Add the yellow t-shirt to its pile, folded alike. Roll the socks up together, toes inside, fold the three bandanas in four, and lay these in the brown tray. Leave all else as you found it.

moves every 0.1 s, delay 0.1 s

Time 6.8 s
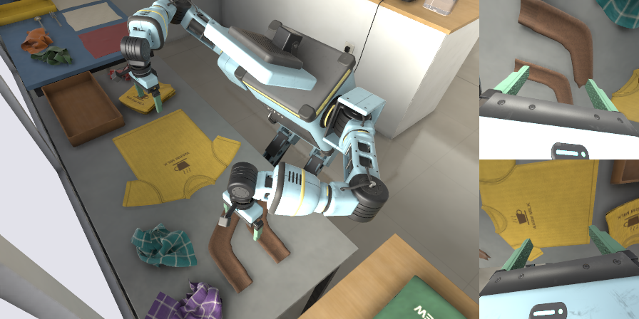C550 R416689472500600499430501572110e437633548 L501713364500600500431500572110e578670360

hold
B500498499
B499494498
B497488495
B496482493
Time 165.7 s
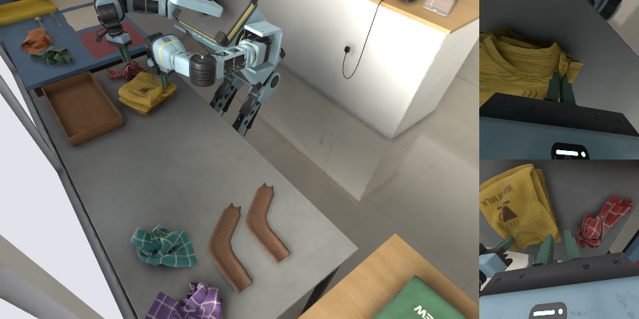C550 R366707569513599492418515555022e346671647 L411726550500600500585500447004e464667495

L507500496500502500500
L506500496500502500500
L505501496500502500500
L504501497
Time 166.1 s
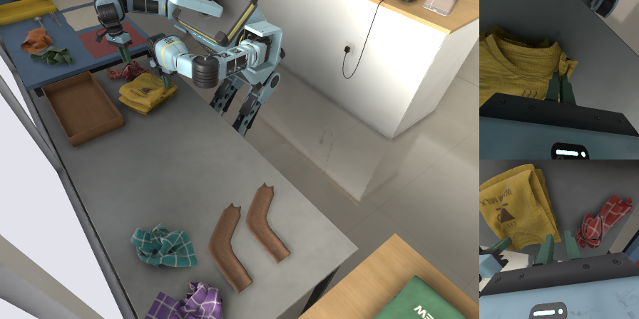C550 R366707569513599492418515555022e346671647 L414726548500600500583500445004e467667493

L503500498500501500500
Le502497499
hold
hold
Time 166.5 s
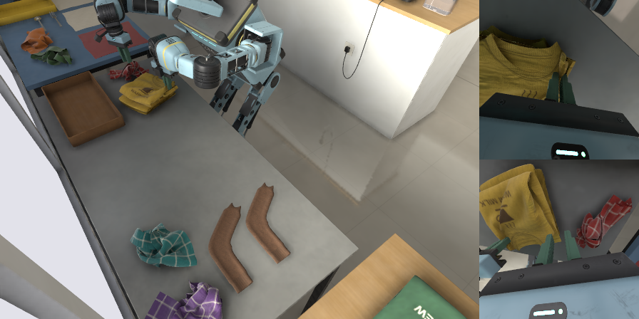C550 R366707569513599492418515555022e346671647 L415726548500600500583500444004e468667492

L500501500
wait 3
L500500501
L499500502
L497500503500499500500
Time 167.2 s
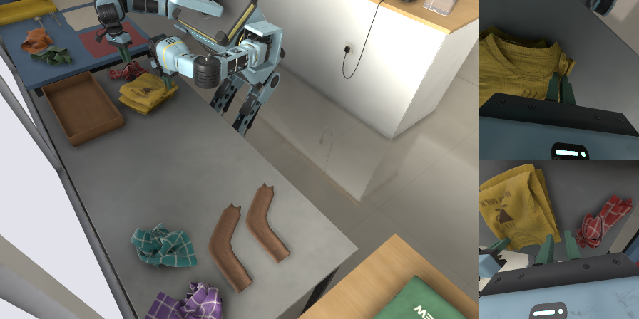C550 R366707569513599492418515555022e346671647 L415726548500600500583500444004e468667492

L496500504500498500500
L496500505
L496500505500499500500
L497501503
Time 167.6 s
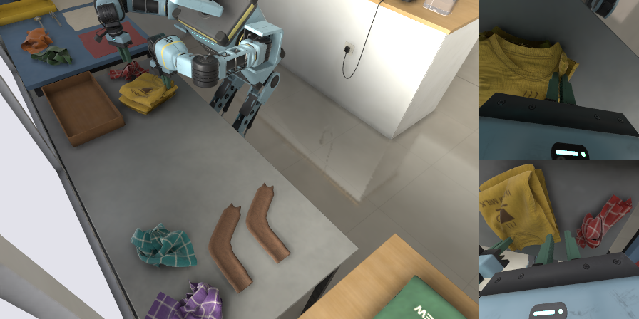C550 R366707569513599492418515555022e346671647 L414726550500600500584500445004e466667493

L498501502500499500500
hold
hold
hold
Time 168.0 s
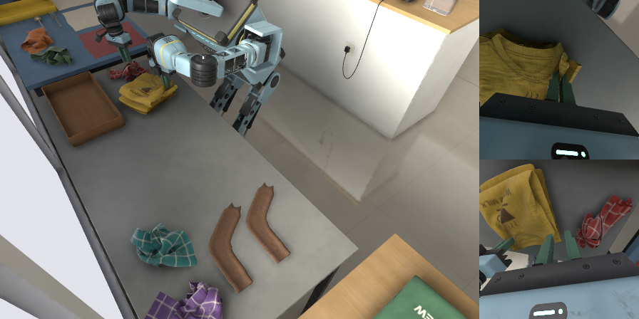C550 R366707569513599492418515555022e346671647 L413727550500600500584500446004e465667494

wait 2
L501500499500500500516
L502499498
L503498497
L505497496
L507496495
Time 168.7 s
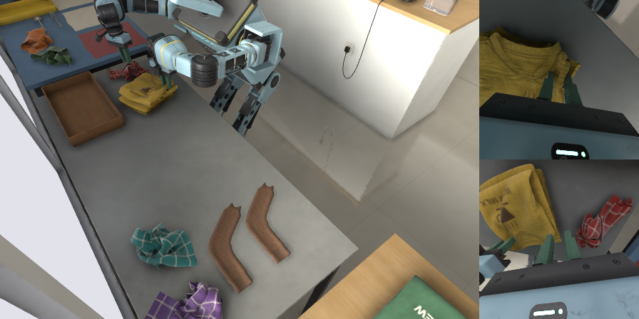C550 R366707569513599492418515555022e346671647 L413726550500600500584500446020e466667494

L507493495
L506491495
L505489496
L505488496e507490497
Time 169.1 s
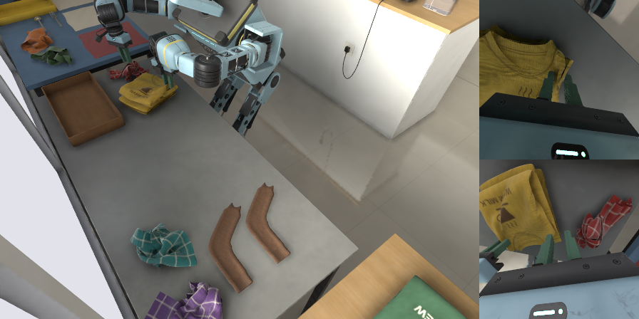C550 R366707569513599492418515555022e346671647 L416723548500600500584500446020e469666491

L505488496
L504489495501499500500
L504489495501498500500
L504488495500498500500
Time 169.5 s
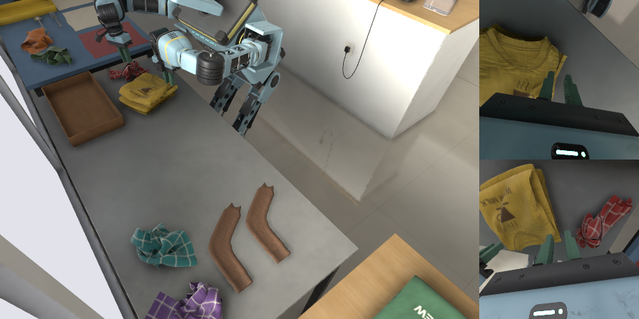C550 R366707569513599492418515555022e346671647 L418718546500600500585500447020e472663490

L504489494500498500500
L503490493500497500500
L503490493
L503489493500498500500
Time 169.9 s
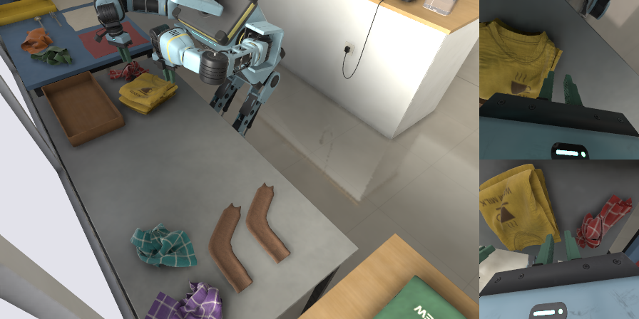C550 R366707569513599492418515555022e346671647 L420714543500600501586501450020e475661489

L503489492500497500500
L503490492500497499500
L503491492500498499500
L502491491500498500500
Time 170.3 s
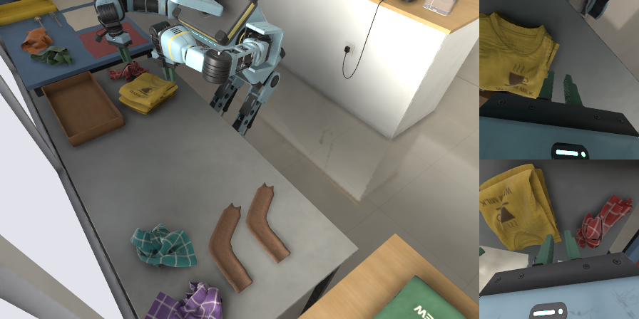C550 R366707569513599492418515555022e346671647 L421709540500600501588500453020e478659488

L502491491500498500500
L501492492500498500500
L501494494500498500500
L501496496
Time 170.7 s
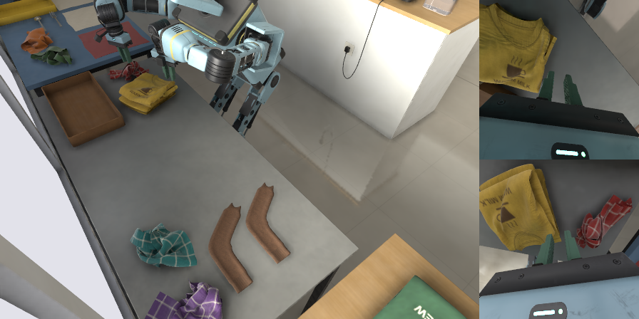C550 R366707569513599492418515555022e346671647 L422705536500600501590500456020e481657486

L500498497
L500499499
hold
hold
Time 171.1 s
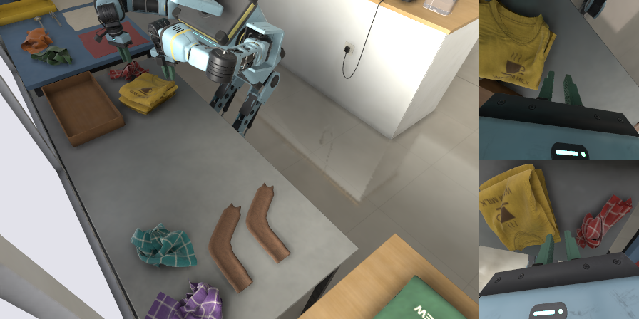C550 R366707569513599492418515555022e346671647 L423704535500600501590500457020e482657486

L500500500
hold
B500501500
B500503500
B501505499
B501507499
B501509499
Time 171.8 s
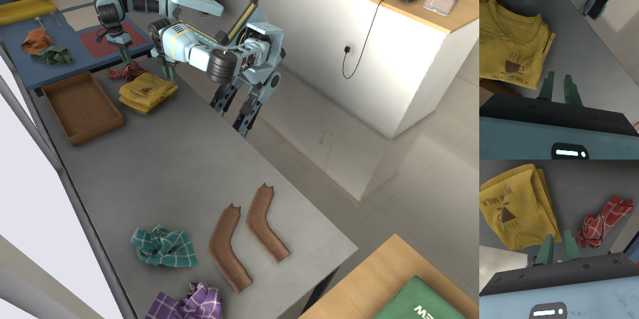C550 R367707568513599492418515555022e347671646 L423704534500600501590500456020e482657485

B501511499
B501514499
B501515499
B501517498
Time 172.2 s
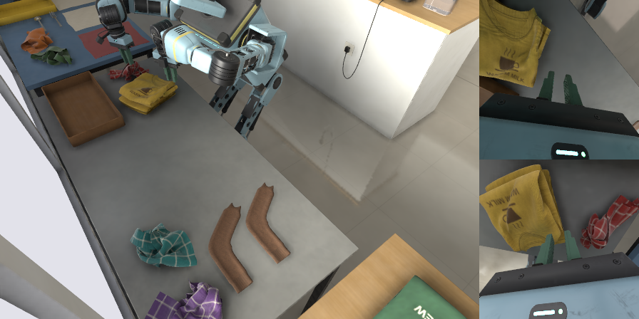C550 R370707565513599492418515555022e350671643 L426704531500600501590500456020e485657482

B502519498
B502521498
B502522498
B502524497
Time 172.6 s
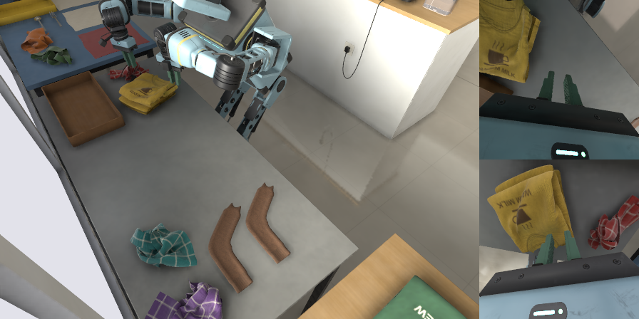C550 R375707559513599492418515555022e356671637 L431704525500600501590500456020e490657475

B502526497
B502527497
B503528497
B503530497
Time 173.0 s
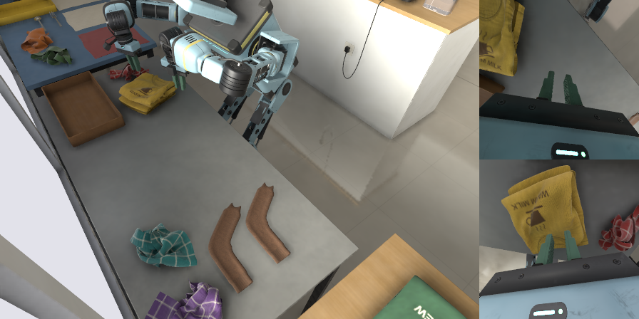C550 R381707552513599492419515556022e363671630 L437704517500600501589500455020e495657467

B503532497
B503533497
B503534496
B503535496
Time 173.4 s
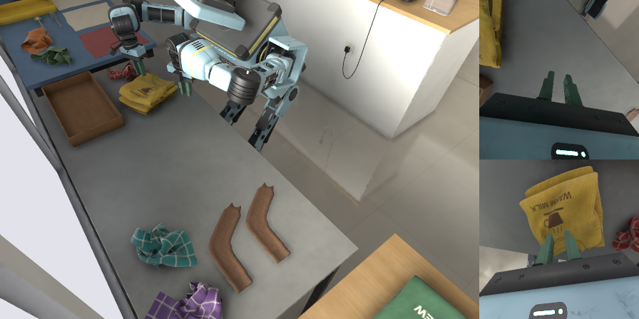C550 R389707542513599491419515557022e372671620 L445704507500600501589500454020e503657456

B503536496
B503537497
B503538496
B504539496
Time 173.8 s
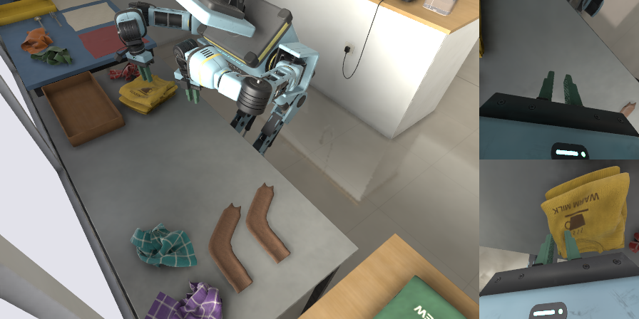C550 R399707531513599491420515558022e382671610 L453704495500600501588500453020e511657444

B504539496
B504539496
B503540496
B503541496
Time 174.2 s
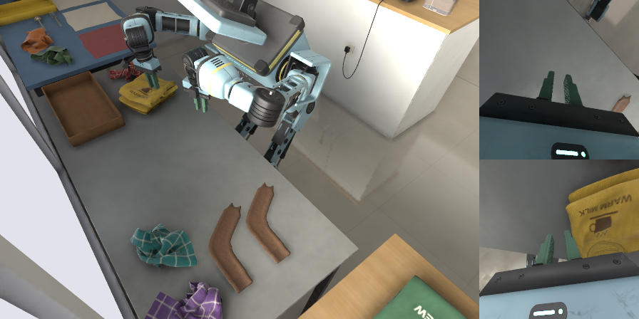C550 R408707519513599491421515559022e392671598 L463704482500600501588500452020e519657430

B504541496
B504540496
B504540496
B504541495
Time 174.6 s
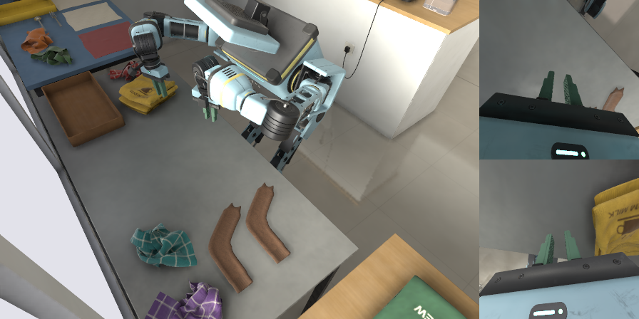C550 R418707506512599491421515560022e403671585 L472704469500600501587500451020e528657416

B504541495
B503540496
B503539496
B503539496
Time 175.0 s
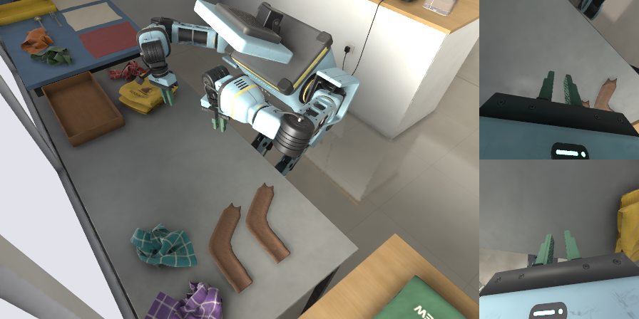C550 R428707493512599491422515561022e414671573 L482704455500600501586500450020e537657402

B504539496
B504538496
B503537496
B503536496
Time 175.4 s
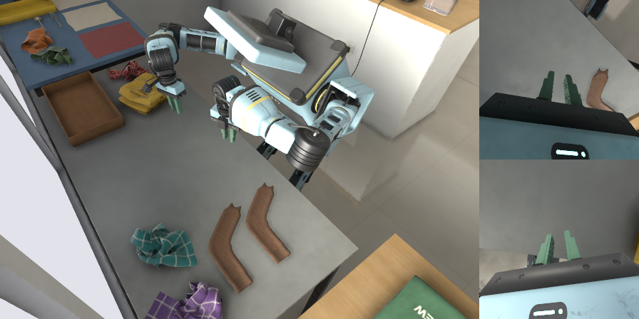C550 R437707481512599491423515562022e424671560 L490704442500600501586500449020e545657388

B503535497
B503534497
B503533497
B503531496
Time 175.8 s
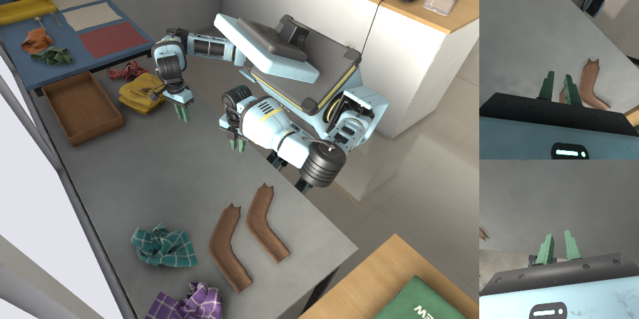C550 R446707470512599491424515563022e434671549 L498704430500600501585500448020e553657376

B503530497
B503529497
B502527497
B502525497
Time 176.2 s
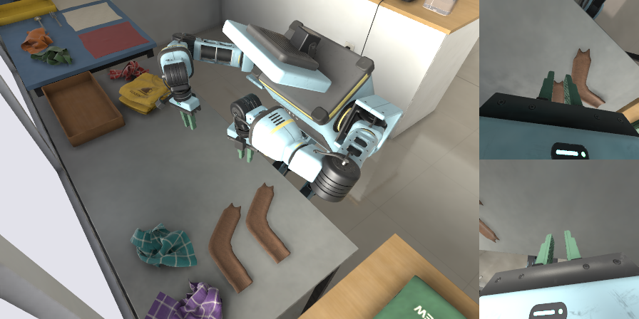C550 R453707460512599490424515563022e441671539 L505704420500600501585500447020e559657365

B502524498
B502523498
B502521498
B502518498
